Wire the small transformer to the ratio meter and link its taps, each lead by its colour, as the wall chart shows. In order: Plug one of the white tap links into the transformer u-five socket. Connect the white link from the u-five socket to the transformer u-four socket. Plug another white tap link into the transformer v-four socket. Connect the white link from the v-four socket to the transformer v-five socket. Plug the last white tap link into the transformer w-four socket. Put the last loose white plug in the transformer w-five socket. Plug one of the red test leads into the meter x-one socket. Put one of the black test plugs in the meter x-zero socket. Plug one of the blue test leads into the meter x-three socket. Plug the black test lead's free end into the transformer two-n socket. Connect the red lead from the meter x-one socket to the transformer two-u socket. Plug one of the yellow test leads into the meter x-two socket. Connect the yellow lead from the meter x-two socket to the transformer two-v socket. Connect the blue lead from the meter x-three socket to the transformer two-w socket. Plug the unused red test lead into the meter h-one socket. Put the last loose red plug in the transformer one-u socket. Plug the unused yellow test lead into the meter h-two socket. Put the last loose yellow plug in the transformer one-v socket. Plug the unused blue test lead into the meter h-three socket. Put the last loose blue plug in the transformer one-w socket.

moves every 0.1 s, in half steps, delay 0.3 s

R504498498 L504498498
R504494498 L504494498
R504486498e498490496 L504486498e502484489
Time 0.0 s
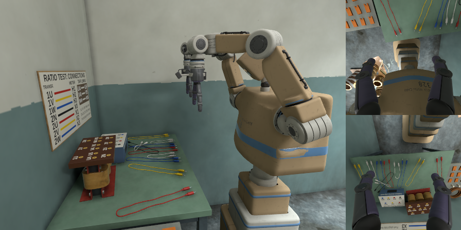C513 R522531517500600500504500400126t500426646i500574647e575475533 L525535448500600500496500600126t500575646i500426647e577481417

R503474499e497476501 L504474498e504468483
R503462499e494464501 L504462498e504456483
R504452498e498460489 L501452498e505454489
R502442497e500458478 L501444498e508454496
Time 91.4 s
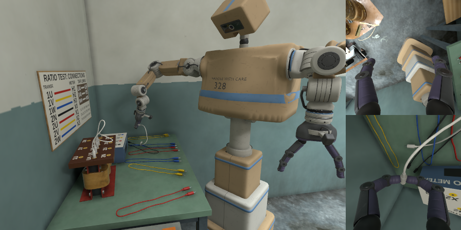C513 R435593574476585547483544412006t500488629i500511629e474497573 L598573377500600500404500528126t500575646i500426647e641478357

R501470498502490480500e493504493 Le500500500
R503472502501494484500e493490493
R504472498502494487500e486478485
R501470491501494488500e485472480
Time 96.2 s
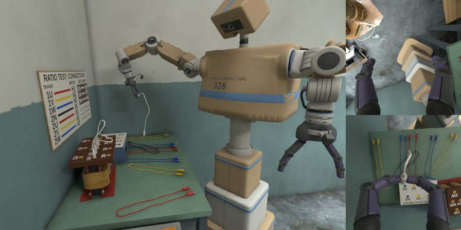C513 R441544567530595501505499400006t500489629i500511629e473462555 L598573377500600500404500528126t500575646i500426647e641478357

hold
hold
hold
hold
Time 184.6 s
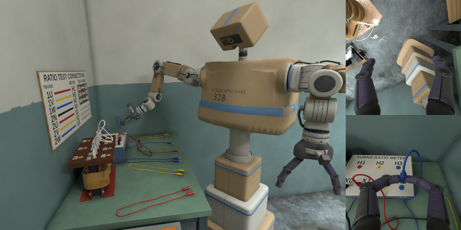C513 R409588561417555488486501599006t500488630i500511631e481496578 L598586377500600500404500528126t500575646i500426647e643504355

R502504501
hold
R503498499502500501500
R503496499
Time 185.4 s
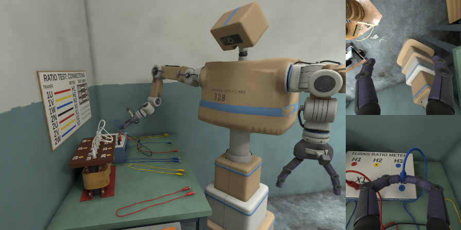C513 R408594560417554488486500599007t500487630i500511631e479502578 L598586377500600500404500528126t500575646i500426647e643504355

hold
hold
hold
hold
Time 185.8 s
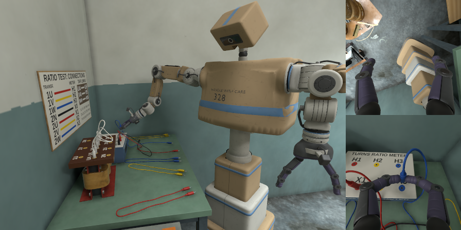C513 R408594560417554488486500599007t500487630i500511631e479502578 L598586377500600500404500528126t500575646i500426647e643504355

hold
hold
hold
hold
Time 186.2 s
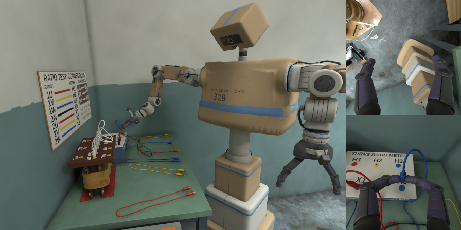C513 R408594560417554488486500599007t500487630i500511631e479502578 L598586377500600500404500528126t500575646i500426647e643504355

R504500501499500502500
R507504500501500503500
R507506500501500503500
R507504500499500504500
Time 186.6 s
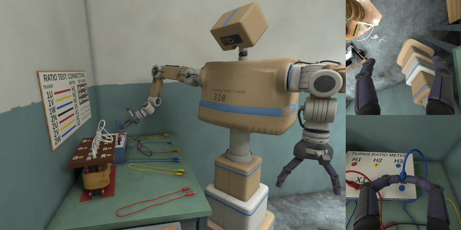C513 R408594560417554488486500599007t500487630i500511631e479502578 L598586377500600500404500528126t500575646i500426647e643504355

R507504500501500506500
R509506501
R509506501501500503500
R507506500501500503500
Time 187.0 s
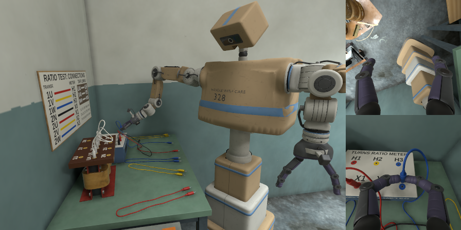C513 R409596560415552488486500599007t500487630i500511631e479505577 L598586377500600500404500528126t500575646i500426647e643504355

R506506499
R503506499
R502508501
R502508501
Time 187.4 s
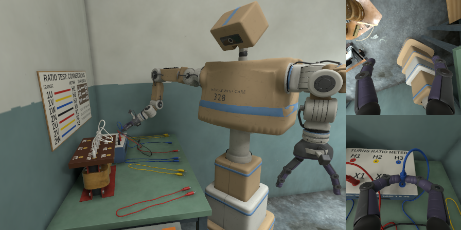C513 R410597561415551488486499599007t500487630i500511631e478508577 L598586377500600500404500528126t500575646i500426647e643504355

R503508499
R503508499
R503508499
R504510501t500510494i500485491
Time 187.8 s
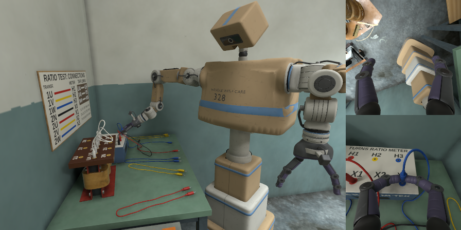C513 R410600561414550488486498599007t500487630i500511631e478510577 L598586377500600500404500528126t500575646i500426647e643504355

R503512499t500511493i500482489
R503512499t500513491i500480486
R503514499t500515490i500478484
R504518501t500516489i500475482
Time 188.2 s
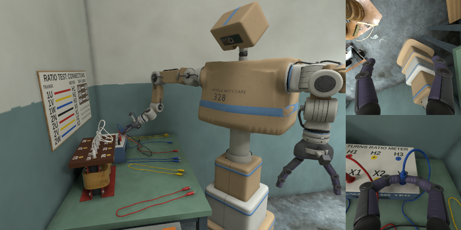C513 R410602561414550488486498599007t500487630i500511631e477512576 L598586377500600500404500528126t500575646i500426647e643504355

R504518501t500517488i500474480
R504518501
R504522501
R501498503500500500500
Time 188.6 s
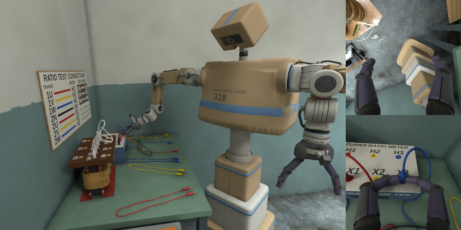C513 R410604560414550488486498599007t500487630i500511631e477514576 L598586377500600501404500528126t500575646i500426647e643504355

hold
hold
hold
hold
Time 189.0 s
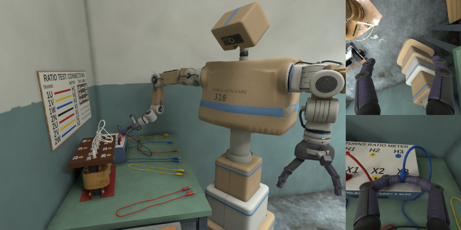C513 R410604560414550489486498599007t500487630i500511631e477515576 L598586377500600501404500528126t500575646i500426647e643504355

hold
R499492502
hold
hold
R503496499500500500500
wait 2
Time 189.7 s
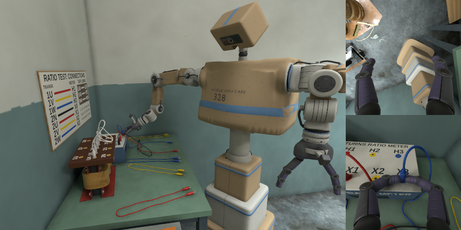C513 R410604561414550488486498599007t500487630i500511631e477515576 L598586377500600500404500528126t500575646i500426647e643504355

hold
Rt500511493i500483489
Rt500502499i500496499
Rt500498500i500501500
Rt500496500i500504500
Rt500492500i500509500
Rt500491500i500511499
Rt500495500i500507500
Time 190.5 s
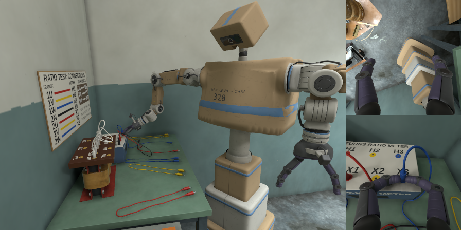C513 R410604561414550488486498599008t500487630i500511631e477515576 L598586377500600500404500528126t500575646i500426647e643504355

Rt500499500i500503500
hold
Ri500499500
hold
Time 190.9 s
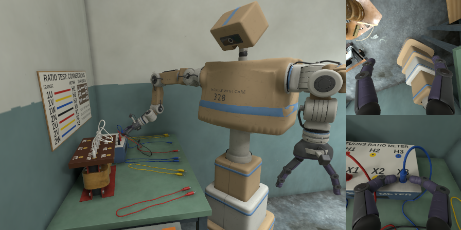C513 R410604560414550488486498599026t500478630i500521631e477515576 L598586377500600500404500528126t500575646i500426647e643504355

hold
R503494502
R508488503
R513482502
R522472503
R531462504
R539450507497502501500
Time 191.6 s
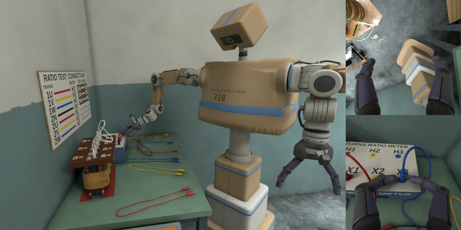C513 R410603561414550488486499599025t500479630i500520631e477514576 L598586377500600500404500528126t500575646i500426647e643504355

R544444511494506498500
R543444515489514495500
R542450519481522492500
R541462526476530489500
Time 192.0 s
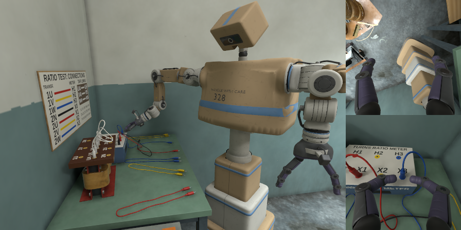C513 R416596562414550489487499599025t500479630i500520631e478507577 L598586377500600500404500528126t500575646i500426647e643504355

R539472532470534487500
R539480534469538486500
R538486533467542487500
R536492532471542490500
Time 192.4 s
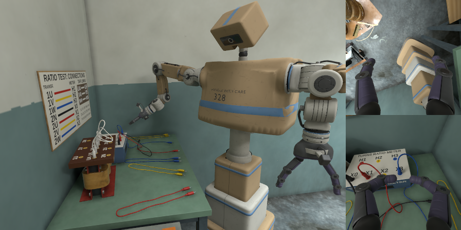C513 R426586567417555497506514599025t500479630i500520631e482492577 L598586377500600500404500528126t500575646i500426647e643504355

R533500533471542490500
R529508532470544491500
R525514531470546494500
R520520528471544497500
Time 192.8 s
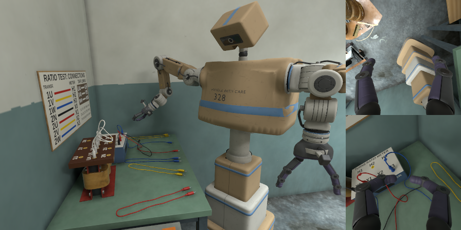C513 R432584573422562506533532589025t500479630i500520631e483486576 L598586377500600500404500528126t500575646i500426647e643504355

R515524527471544497500
R511528527470546498500
R507530525470546501500
R504532522472546502500
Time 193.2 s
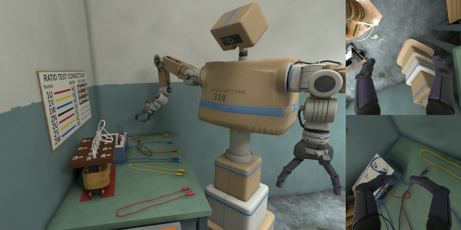C513 R437588580428568516559547565025t500479630i500520631e484484576 L598586377500600500404500528126t500575646i500426647e643504355

R501530520472546505500
R498528518471546507500
R496524517471546507500
R494520515473546508500
